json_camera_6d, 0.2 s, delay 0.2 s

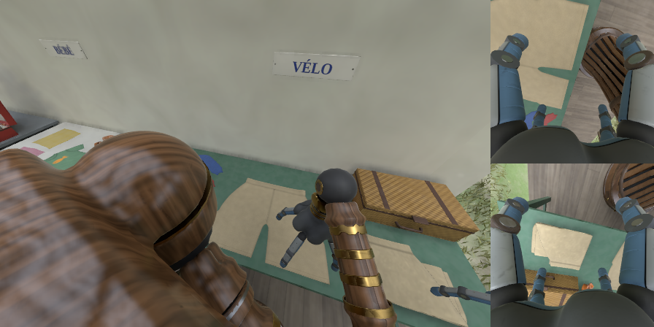R 642 434 423, 0 73 68, -66 -51 55, 195, tips 0 -110 179, 109 0 179, 0 109 179, -109 0 179. L 202 258 559, 0 73 68, 66 51 -55, 195, tips 0 110 179, 110 0 179, 0 -110 179, -110 0 179. Base. Head 49 43. Camera 1666, 0 -73 -68
{"right": {"position": [0.642, 0.434, 0.423], "rotation": [-0.751, 0.451, -0.482, -0.660, -0.512, 0.550], "gripper": 0.195, "thumb": [0.000, -0.110, 0.179], "index": [0.109, 0.000, 0.179], "middle": [0.000, 0.109, 0.179], "ring": [-0.109, 0.000, 0.179]}, "left": {"position": [0.202, 0.258, 0.559], "rotation": [0.751, -0.450, 0.483, 0.660, 0.512, -0.550], "gripper": 0.195, "thumb": [0.000, 0.110, 0.179], "index": [0.110, 0.000, 0.179], "middle": [0.000, -0.110, 0.179], "ring": [-0.110, 0.000, 0.179]}, "base": [0.000, 0.000, 0.000], "head": [0.849, 0.749]}

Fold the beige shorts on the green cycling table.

{"right": {"position": [0.642, 0.435, 0.423], "rotation": [-0.751, 0.451, -0.482, -0.660, -0.511, 0.550], "gripper": 0.195, "thumb": [0.000, -0.110, 0.179], "index": [0.109, 0.000, 0.179], "middle": [0.000, 0.109, 0.179], "ring": [-0.109, 0.000, 0.179]}, "left": {"position": [0.203, 0.258, 0.558], "rotation": [0.751, -0.451, 0.482, 0.660, 0.512, -0.550], "gripper": 0.195, "thumb": [0.000, 0.110, 0.179], "index": [0.110, 0.000, 0.179], "middle": [0.000, -0.110, 0.179], "ring": [-0.110, 0.000, 0.179]}, "base": [-0.002, 0.011, -0.011], "head": [0.849, 0.749]}
